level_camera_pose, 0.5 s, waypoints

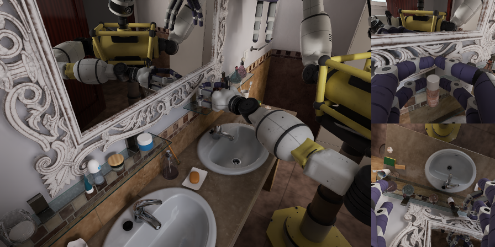R 394 230 1202, 0 100 0, -29 0 -96, 202, tips 29 -117 235, 29 116 235, -29 116 235, -29 -116 235. L 86 479 1059, -50 9 86, 87 0 50, 0, tips 30 14 230, 29 -9 228, -29 -25 234, -29 26 234. Camera 583, -2 54 84, 100 4 0
R599557550500600500471500404202t500500500i500500500m500500500r500500500 L522620515450509586587500550000t500500500i500500500m500500500r500500500

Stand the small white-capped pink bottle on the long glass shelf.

R599558551 L522620515450509586586500551051t500526505i500469507m500485501r500515501
